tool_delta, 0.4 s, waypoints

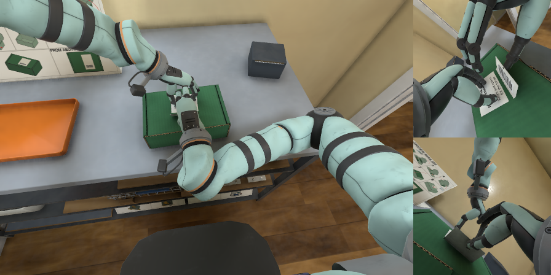R -49 352 304, -14 57 81, -11 -82 56, 38, tips 12 4 105, 18 55 105, 4 56 105. L -56 399 354, 0 100 0, -96 0 -27, 32, tips 21 -17 105, 17 -62 105, 4 -62 105. Base. Head -8 50. Camera 1303, 2 86 50, 100 -2 0

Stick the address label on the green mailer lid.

R501514479500500500472t499530496i500500500m500500500 L499502511500500500503t489502500i500500500m500497501 B500500500
